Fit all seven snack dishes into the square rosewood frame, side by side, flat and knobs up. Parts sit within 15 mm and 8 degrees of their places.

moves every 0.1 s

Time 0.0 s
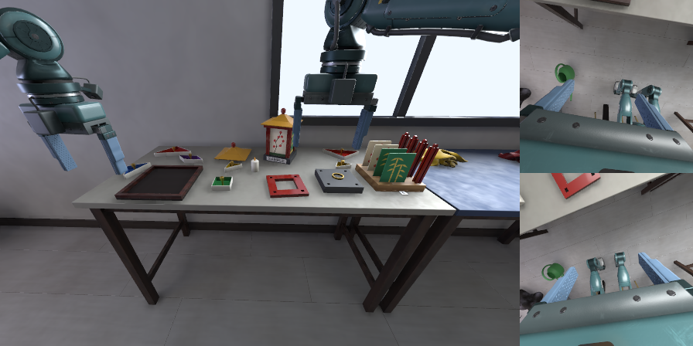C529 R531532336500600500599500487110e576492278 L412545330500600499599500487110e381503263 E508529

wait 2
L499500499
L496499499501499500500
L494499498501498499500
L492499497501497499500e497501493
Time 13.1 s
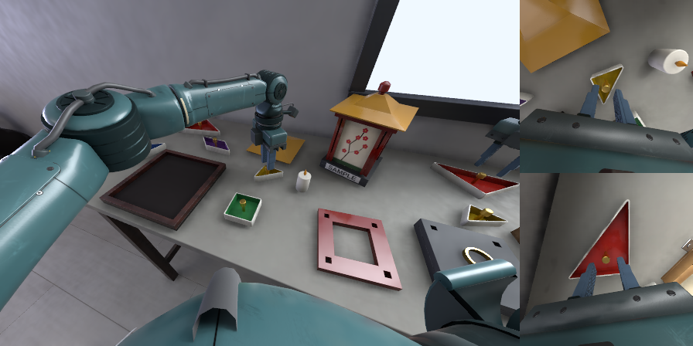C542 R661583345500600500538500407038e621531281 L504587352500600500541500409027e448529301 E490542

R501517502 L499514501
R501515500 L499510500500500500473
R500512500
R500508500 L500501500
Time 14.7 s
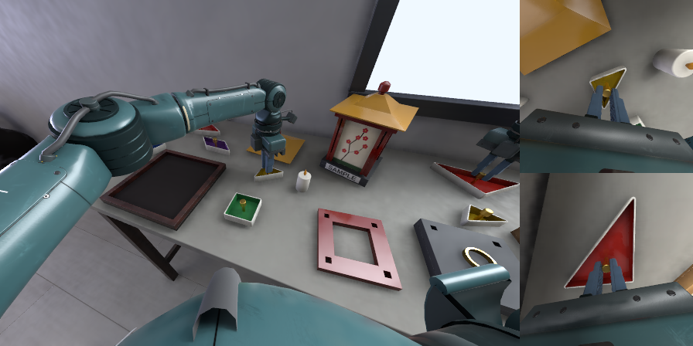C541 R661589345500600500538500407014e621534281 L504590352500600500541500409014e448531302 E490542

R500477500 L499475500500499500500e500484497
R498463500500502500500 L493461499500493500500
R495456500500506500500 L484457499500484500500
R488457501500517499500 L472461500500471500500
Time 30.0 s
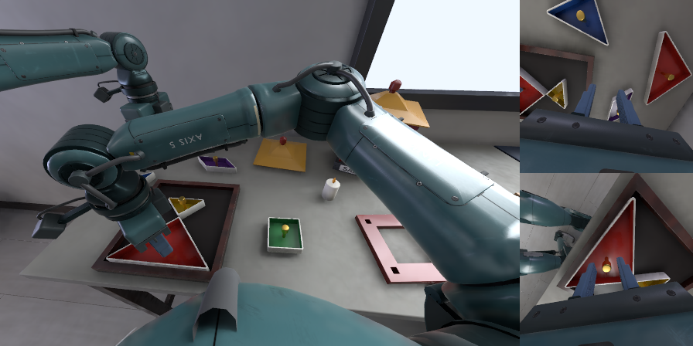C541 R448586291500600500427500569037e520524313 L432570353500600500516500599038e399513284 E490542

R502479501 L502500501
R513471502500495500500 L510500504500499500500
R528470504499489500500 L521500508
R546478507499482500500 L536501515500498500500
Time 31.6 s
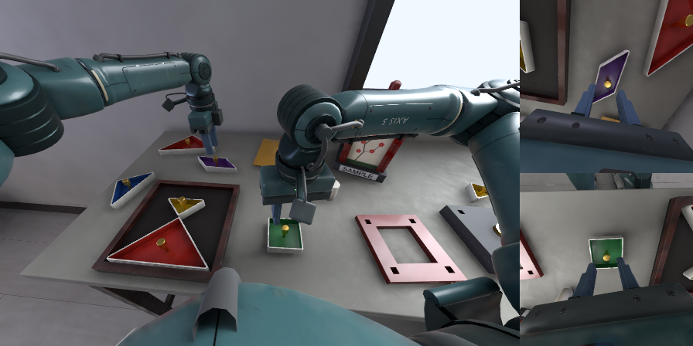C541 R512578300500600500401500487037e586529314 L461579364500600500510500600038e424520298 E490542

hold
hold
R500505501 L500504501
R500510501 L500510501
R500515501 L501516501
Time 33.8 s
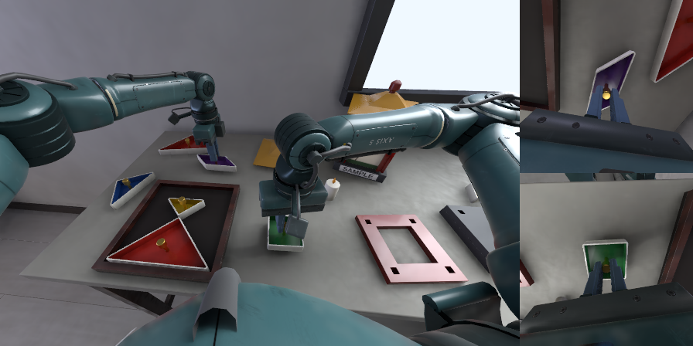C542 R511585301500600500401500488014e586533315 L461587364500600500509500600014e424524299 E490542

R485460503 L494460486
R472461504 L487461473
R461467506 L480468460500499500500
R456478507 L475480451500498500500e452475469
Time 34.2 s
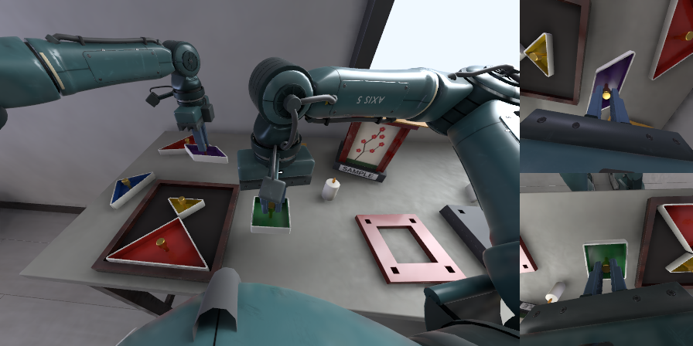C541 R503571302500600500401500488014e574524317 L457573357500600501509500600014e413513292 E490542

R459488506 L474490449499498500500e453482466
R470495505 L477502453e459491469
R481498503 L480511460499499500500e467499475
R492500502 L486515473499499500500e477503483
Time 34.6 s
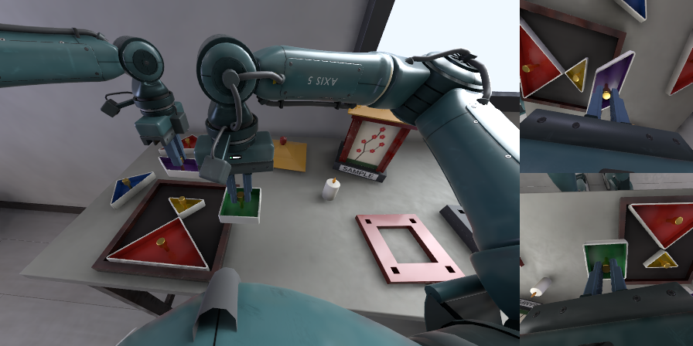C541 R488566305500600500401500488014e561522319 L446571335500600501506499600014e396508279 E490542

L492513484
L497508493
hold
hold
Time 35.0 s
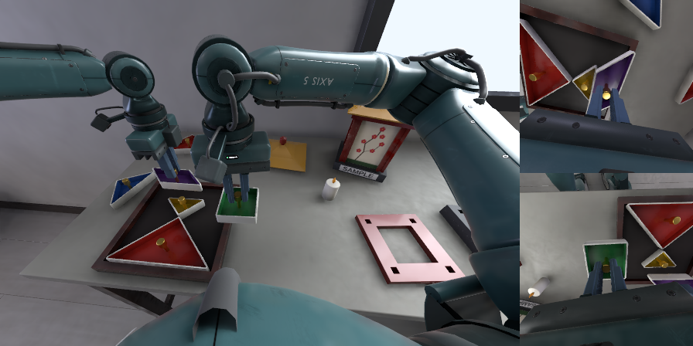C542 R487567305500600500401500488014e560522319 L444575331500600500506500600014e392509277 E490542

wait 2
L500503501
L500507501500499500500
L500511501
L500513501
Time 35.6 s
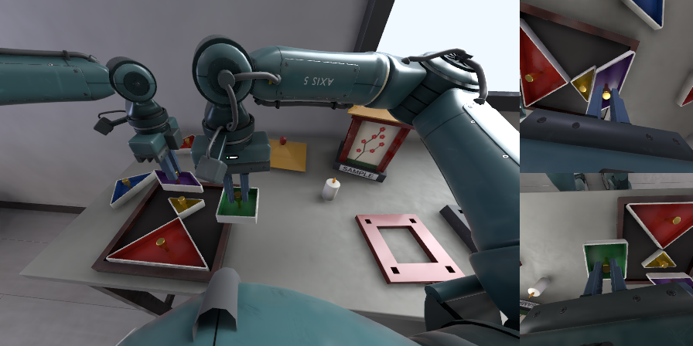C541 R487567305500600500401500488014e561522319 L444577331500600500505500600014e392510278 E490542

L500515501
L500515500
L500516500
L500515500
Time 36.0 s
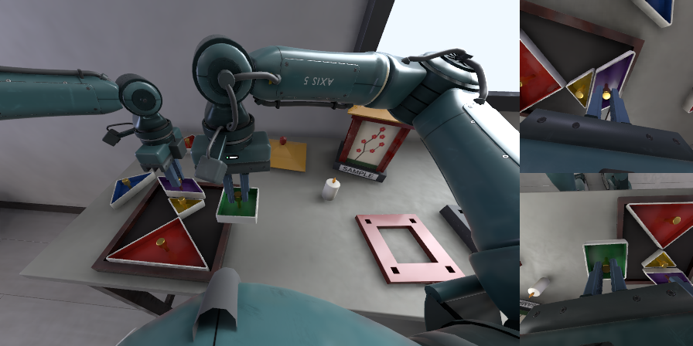C541 R487567305500600500401500488014e561522319 L444584331500600500505500600014e392513279 E490542

L500512500
L500509500
L500505500
L500503500
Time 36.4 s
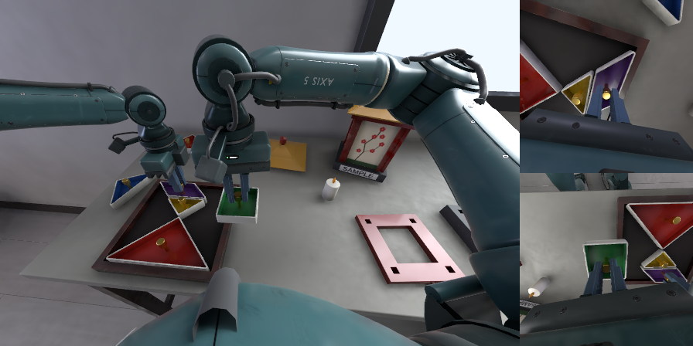C541 R487567305500600500401500488014e561522319 L444588331500600500505500600014e392515280 E490542

hold
hold
L500500500500500500524
hold
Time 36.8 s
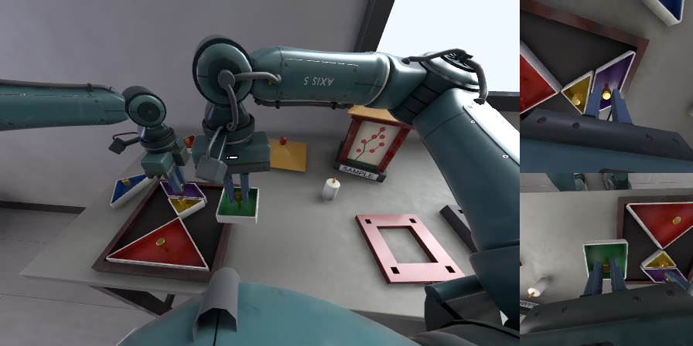C541 R487567305500600500401500488014e560522319 L444588331500600500505500600019e392515280 E490542

L500499500
L500497500
L500490500e501492497
R498500500500499500500 L498481500500499500500
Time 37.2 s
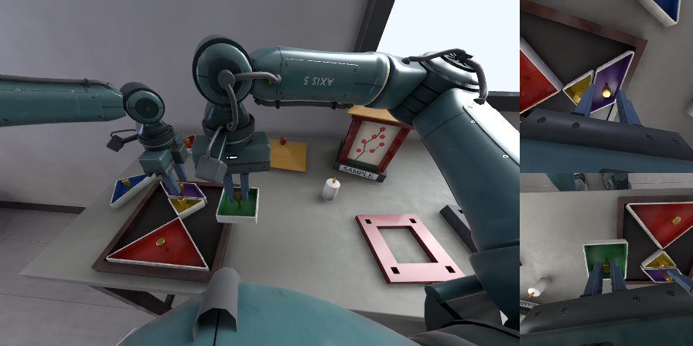C542 R487567305500600500401500488014e561522319 L444586331500600500505500600038e392514279 E490542

R492500501500493500500 L490472501500497500500
R482500503500484500500 L479468503500495500500
R469500505500472500500 L462473505500491500500
R460501507500464500500 L449482507500487500500
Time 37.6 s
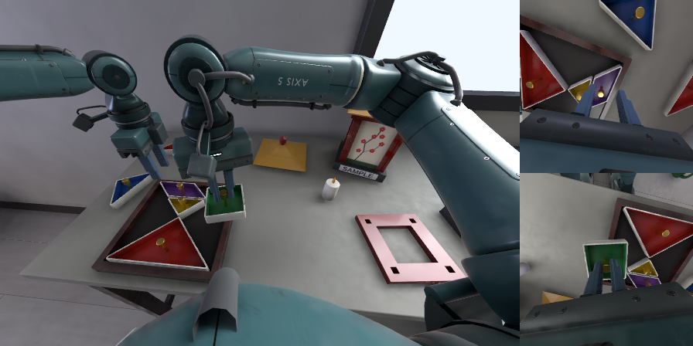C541 R478567306500600499409500459014e553523320 L433574333500600500495500600038e388511274 E490542

R458507507500463500500 L441492508500485500500e481503480
R463514506501466501500 L440499509500484500500e484505483
R474517504501475501500 L446508508500486500500e486509487
R484515503500485501500 L454516506500488500500e489511492
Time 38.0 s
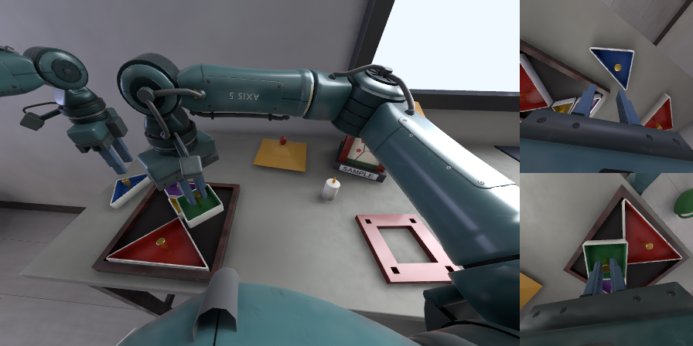C541 R465571308500600500432500427014e539527319 L412574336500600500476500597038e381513267 E490542

R492509502500493500500 L468517504500492500500
L482513503500495500500
L493508501
L498503500
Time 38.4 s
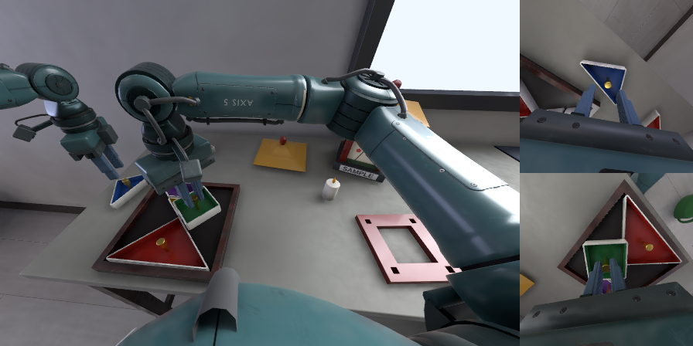C541 R463574309500600500436500423014e537528319 L402580337501600500467500595038e379516265 E490542

L500500500
hold
hold
hold
hold
L501500500
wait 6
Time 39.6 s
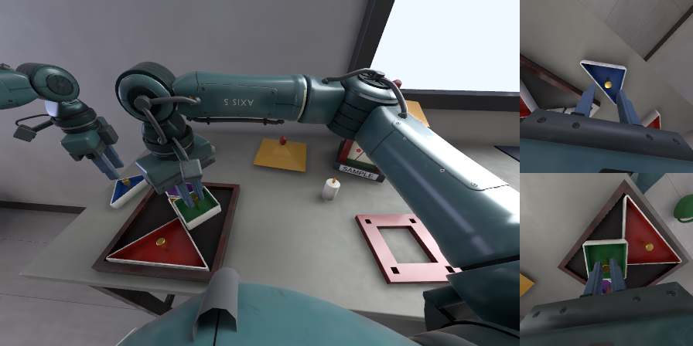C541 R463573309500600500436500423014e537528319 L402579337501600500468500595038e379516265 E490542

R500503500 L500504501
R500507501 L501509501
R500511501 L501515502
R500513500 L501518501500500500489
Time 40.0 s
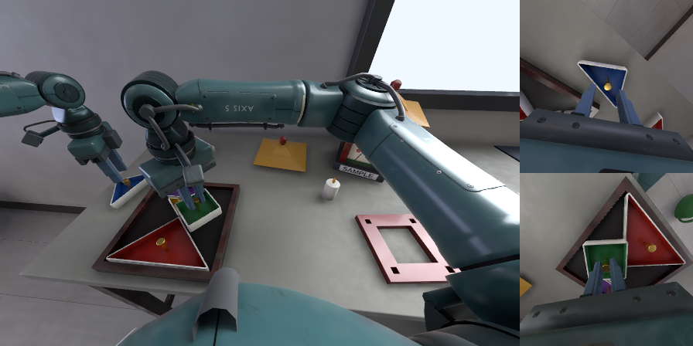C541 R463577309500600500436500423014e537529320 L403584338501600500468500595038e379518266 E490542

R500515500 L500519501
R501516500 L500516500
R500516500 L500512500
R500515500 L500508500500500500473
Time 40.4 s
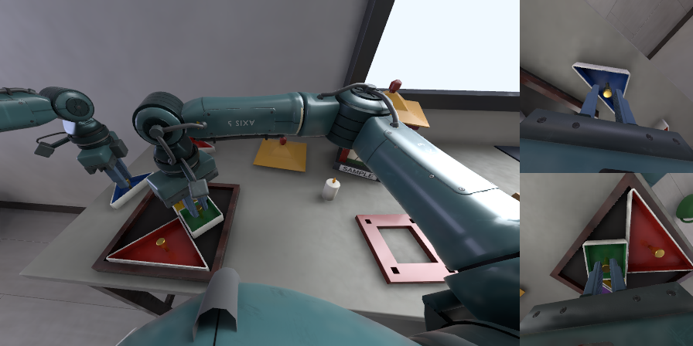C541 R463583309500600500436500423014e537533320 L403590338501600500468500595023e379520267 E490542

R499512500
R498509500
R498505500 L500501500
R499502500
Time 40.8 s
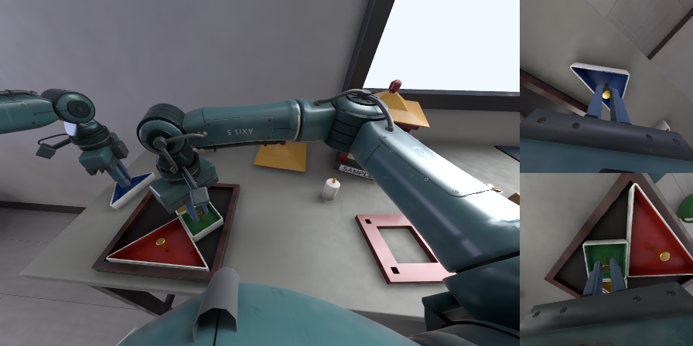C541 R462587309500600500436500423014e537535320 L403590338501600500468500595014e378521267 E490542

hold
hold
R500500500500500500524
hold
hold
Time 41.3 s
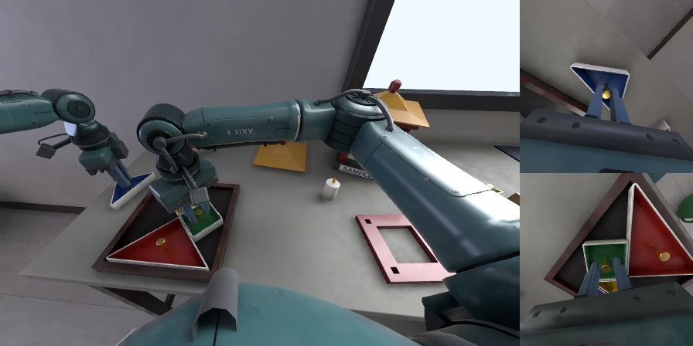C541 R462587309500600500436500423030e537535320 L403590338501600500468500595014e378521267 E490542

R500498500 L500499500
R500488500 L500489500
R502478500 L501477500500501500500
R513470497 L507464499500506501500e504483497
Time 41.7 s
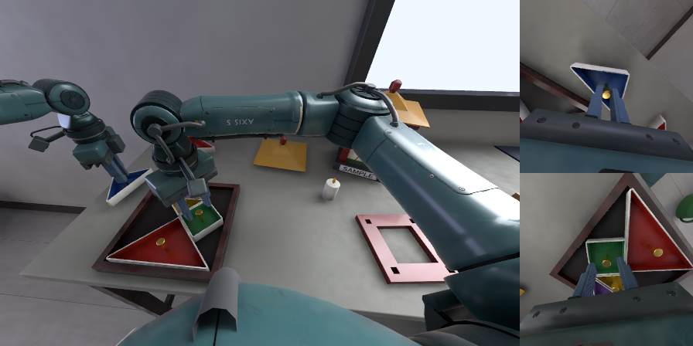C541 R463581309500600500436500423038e537532320 L403584338501600500469500595014e379519267 E490542

R527470493 L516458497500514501500e507480499
R545477489 L530460495500526500500e509482501
R559488487 L541470493500536500500
R568496487e566499499 L548483492500543500500
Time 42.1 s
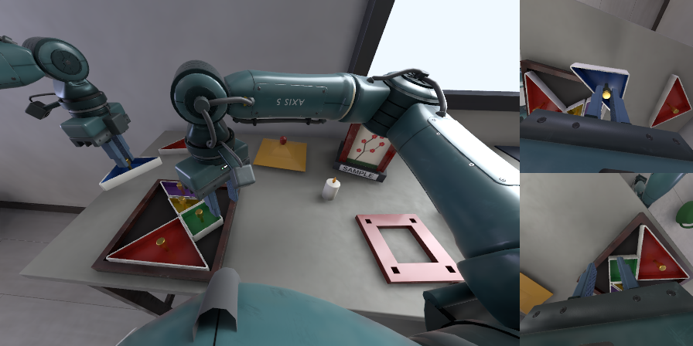C541 R480573305500600500436500423038e553528321 L414570336500600500502500600014e382512267 E490542

R570499488e568500493 L550493492500545501500
R571500489 L551499492500546500500
R571501492 L551500492500546500500
R572501494 L551500491500546500500e518498518
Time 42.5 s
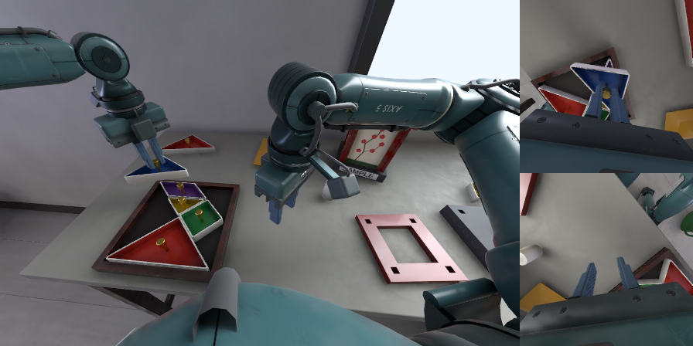C542 R512572301500600501436500423038e582529316 L438569332500600500569500572014e388511274 E490542

R572501495 L551500491500546500500e521497519
R572500498499499500500 L551500492500546500500e523498520
R572500500 L549501492500545500500e524500520
R572500503 L545505493500540499500e523503519
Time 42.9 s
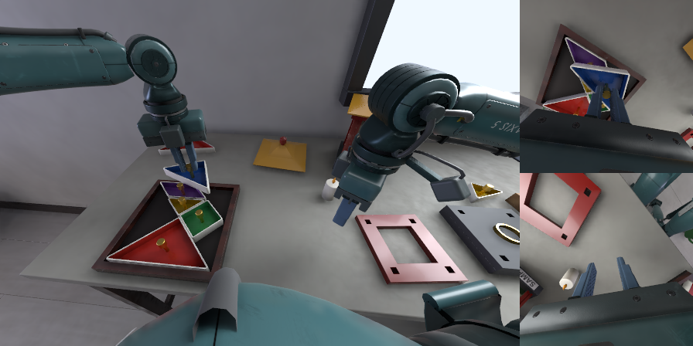C542 R542573300499600500437500423038e612534295 L459570328499600500599501515014e397510282 E490542

R572501505 L538510494500534499500e521506517
R571501507 L526513496500524500500
R572500509 L515514497500515500500
R572500512 L507509499
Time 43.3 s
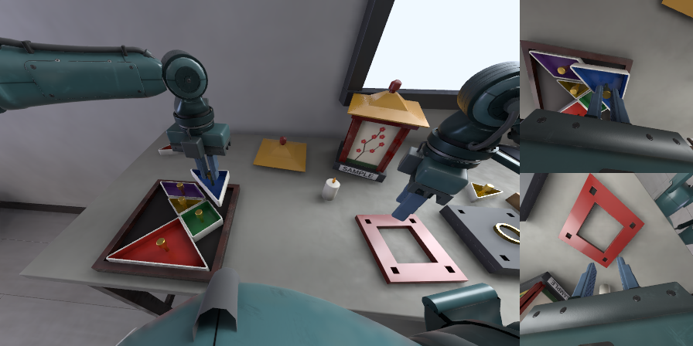C541 R571572303499600500437499423038e628539263 L469575327500600500599500484014e404513288 E490542

R571501514
R571501517
R571501519e502503475 L499499500500500500500
R571501521e501503487
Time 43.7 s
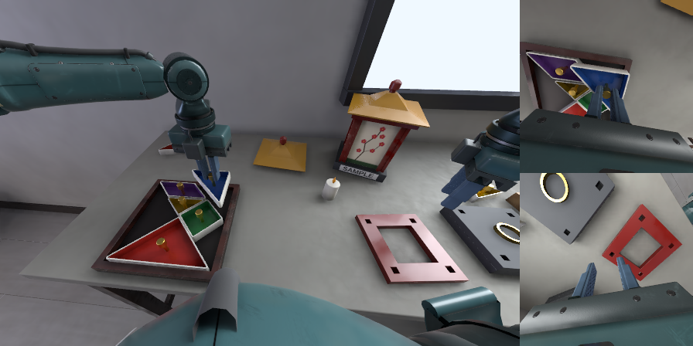C541 R600572311499600500437499423038e631540246 L469575327500600500599500483014e404513288 E490542

R570501523e501502497
R569500525e500499507
R568501527e499499515
R567501529
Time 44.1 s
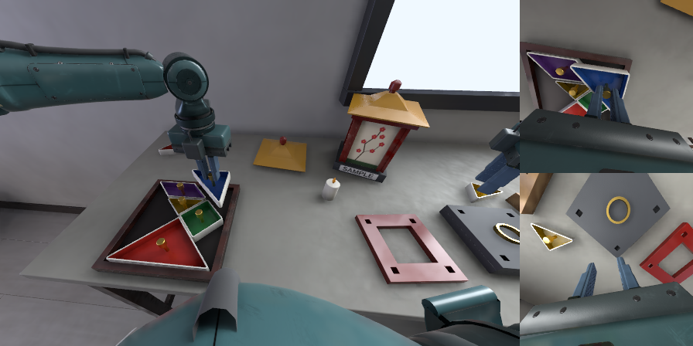C541 R628572321499600500437499423038e631540248 L469575327500600500599500483014e404513288 E490542

R565502530500499498500
R559505528
R550510525 L500500500
R535513518
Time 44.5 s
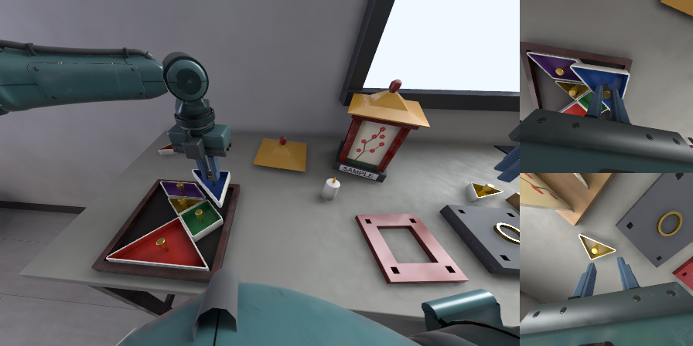C541 R650575332499600500437499422038e629540261 L469575327500600500599500483014e404513288 E490542

R522514512
R511510506
hold
hold
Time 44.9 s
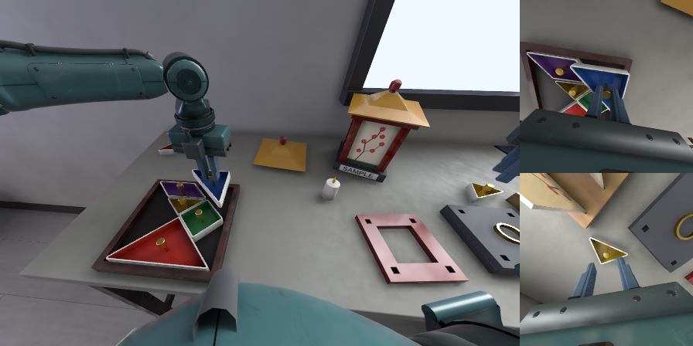C541 R654578334500600500437500422038e628540266 L469575327500600500599500483014e404513288 E490542

hold
hold
R501505499 L501503500
R501510498 L501507500
R501515497 L501511500
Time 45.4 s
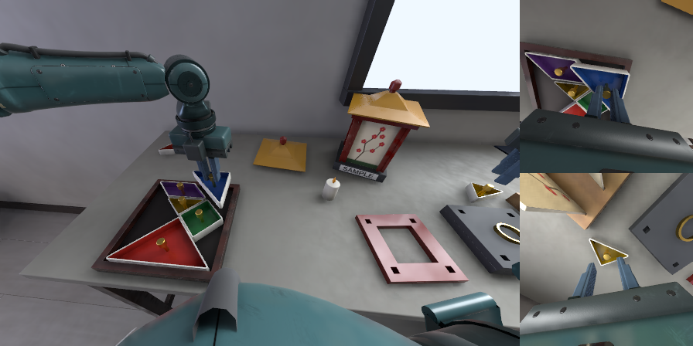C541 R654580334500600500437500422038e628540265 L469576327500600500599500483014e404514288 E490542

R500518498500500500489 L501513500
R501518498 L501515500
R500516499 L500516500
R500512500 L499516500
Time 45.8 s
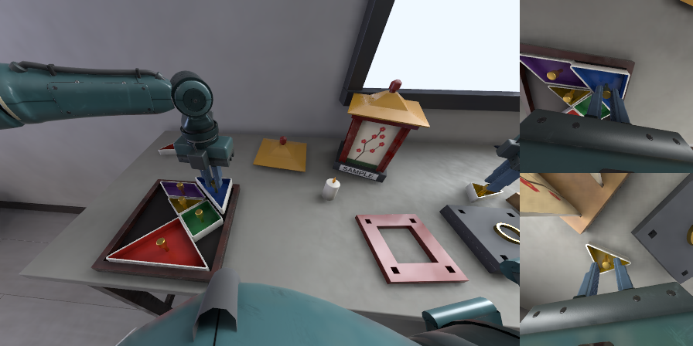C541 R655587333500600500437500422027e629540263 L469582327500600500599500483014e404517289 E490542

R500508501500500500473 L499515500
R500504500 L500512500
L500509500e501500501
L500505500
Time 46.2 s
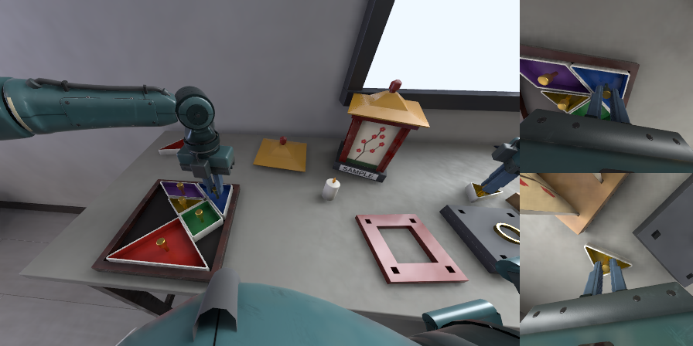C541 R654589333500600500437500422014e629541263 L469588327500600500599500483014e404519290 E490542

L501502500
hold
hold
R500490500 L500501500500500500524
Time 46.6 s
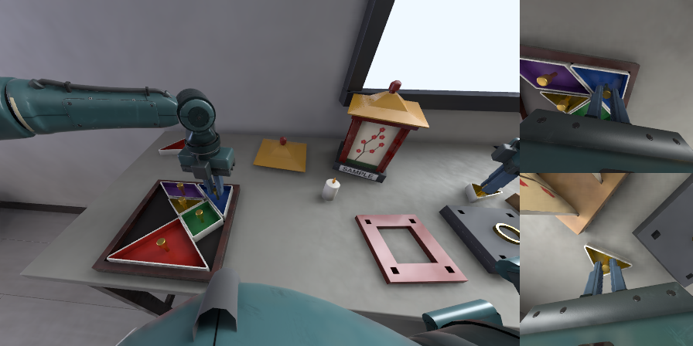C541 R654589333500600500437500422014e629541263 L469588327500600500599500483014e405519290 E490542

R498477500 L500500500
R488463497500498501500 L500499500
R475456492500496501500 L500497500
R461460483500494500500 L500489500
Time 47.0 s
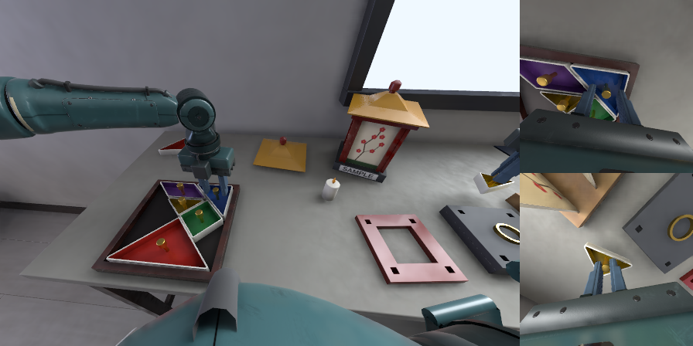C542 R649576331500600500439500420014e629540261 L469588327500600499599500483038e404519290 E490542

R451471477500492500500 L498478500
R445485473500490501500e505503472 L489468503
R442495471500490501500e504504474 L476464508500498500500
R440501471499488501500e503504477 L460469514500497500500
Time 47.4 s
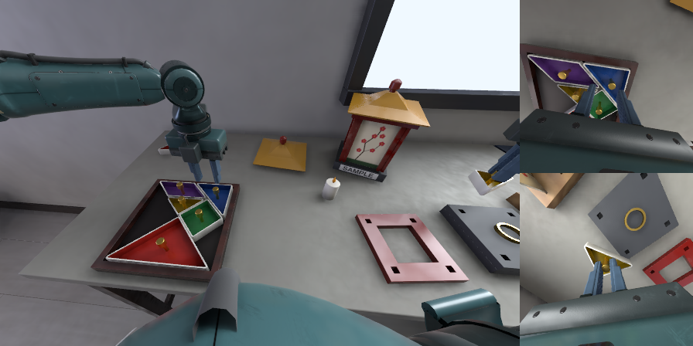C542 R628568321501600501450501413014e630540250 L464575328500600500599500484038e401514287 E490542

R439503474499486501500e501502484 L448478518500496500500
R437503477499483502500e500502493 L439490522500496500500
R436501480499481502500 L437497523500496500500
R435499483500480501500 L437500522501495500500
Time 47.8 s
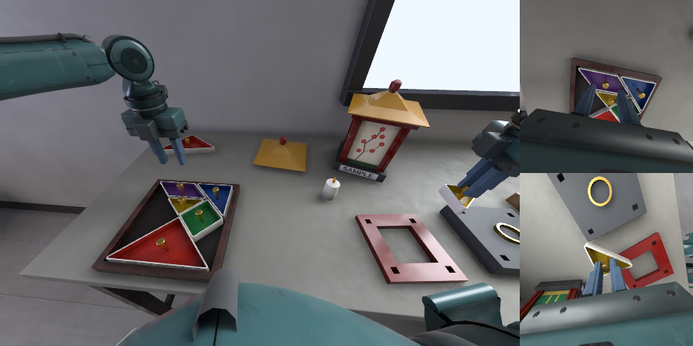C541 R603568311501600500472500404014e631540247 L441570337501600500599499490038e391516280 E490542

R435498486500479501500 L437500522501495501500e485506489
R434497488499478501500 L436500522500495501500e490504492
R434497490499479501500 L437500522500496500500e494505497
R434499490499481501500 L438501522500496500500e497507499
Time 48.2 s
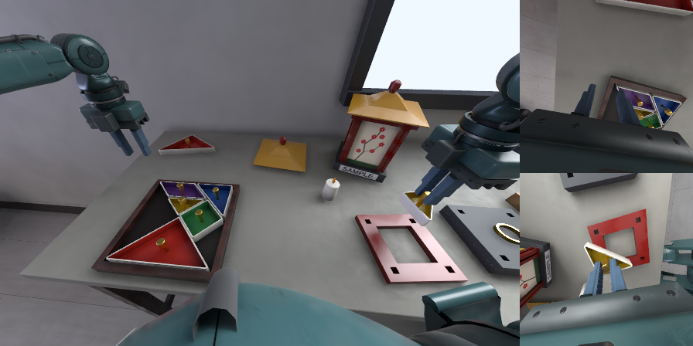C541 R579568306501600500498500400014e629539260 L417570345500600500600500496038e386518276 E490542

R434499491499482502500 L439501522501495501500e502506505
R434499491499482502500 L445500520501496501500
R433499491500483501500e466486565 L454500516500497501500
R433500491500484501500 L469500511500498500500
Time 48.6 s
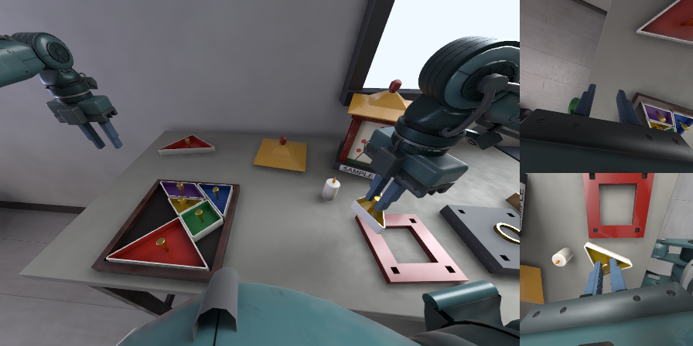C541 R549567302501600501526500404014e619535286 L391570354500600500600500503038e388521279 E490542

R433500491499484501500 L482500507
R433500490499484501500 L493500504501499501500
R434500489499484501500e433488549
R434500488499484501500e430488540
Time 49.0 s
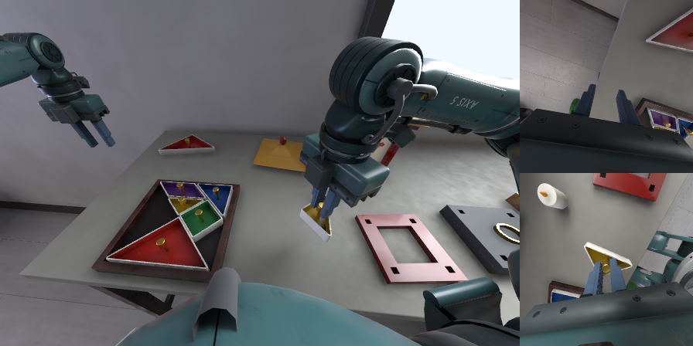C542 R522567298501600500547500412014e594529309 L386570356500600500600500504038e390522281 E490542

R434501487500484501500e428488531 L500500500500500500500
R434501486500483501500e427490523 L500500500
R434500486500483501500e427492515
R435500485499483501500e429494508
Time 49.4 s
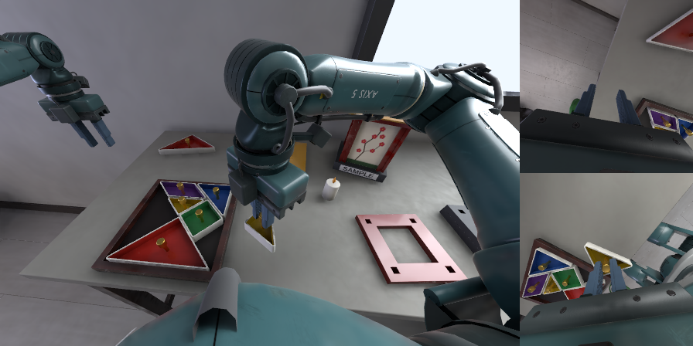C541 R496567293501600501567500426014e564525320 L386570356500600500600500504038e390522281 E490542

R436500485499483501500
R441500486500485501500
R449500487500487501500
R464500491500490501500
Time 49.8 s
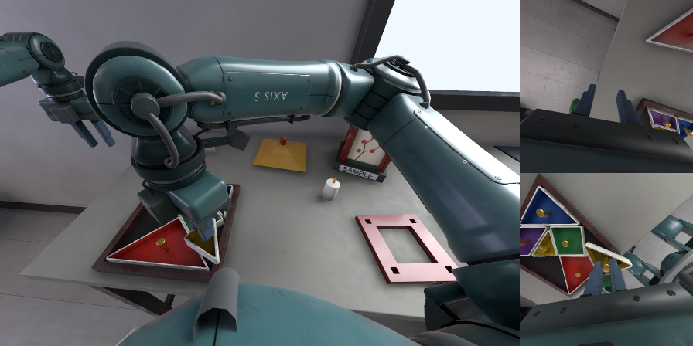C541 R472567287501600500581500442014e539523319 L386570356500600500600500504038e390522281 E490542

R478500494500494501500
R489500498
R496500499499499500500
hold
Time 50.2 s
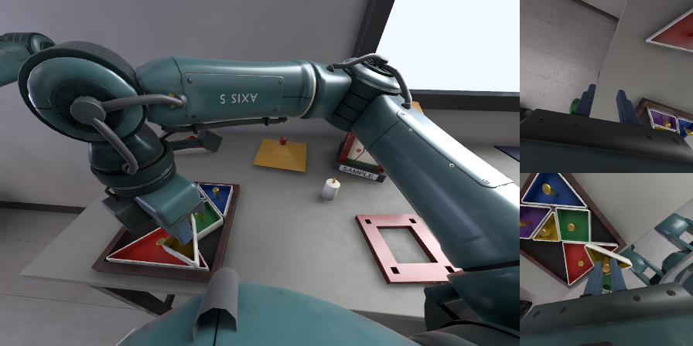C541 R466566285500600500584500446014e533523318 L386570356500600500600500504038e390522281 E490542

hold
B500500499
B500503492
B500509477
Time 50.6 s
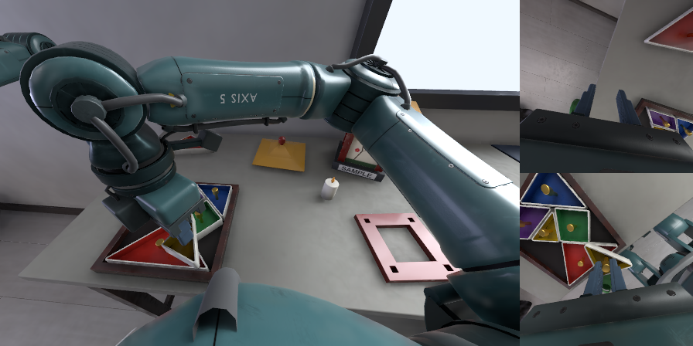C541 R466566285500600500585500447014e533523318 L386570356500600500600500504038e390522280 E490542

B500516460
B500522446
B501526436
B502528430
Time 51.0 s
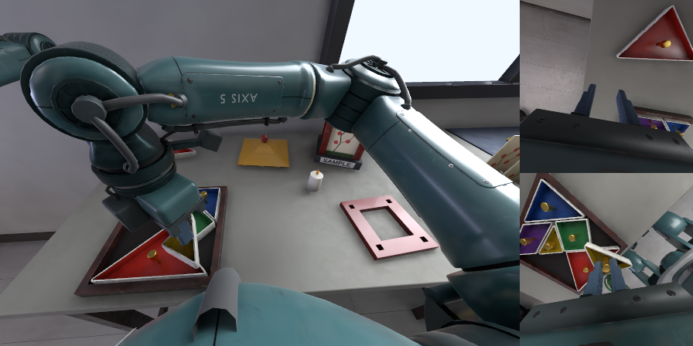C541 R466566285500600500585500447014e532523319 L386570356500600500600500504038e390522278 E490542

B502529427
B501528430
B501525436
B501521446
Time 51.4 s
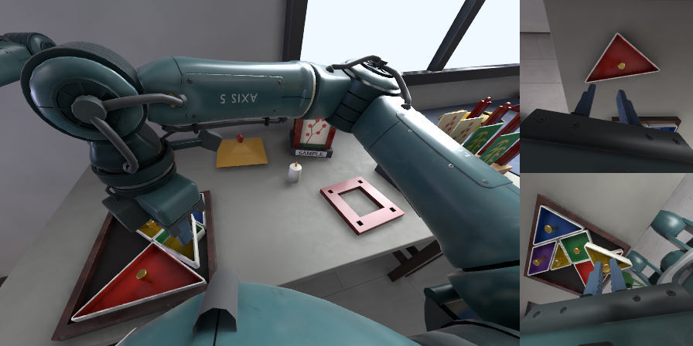C541 R466567285500600500585500447014e533523318 L386570356500600500600500504038e390522281 E490542

B501515460
B500509477
R500500500
hold
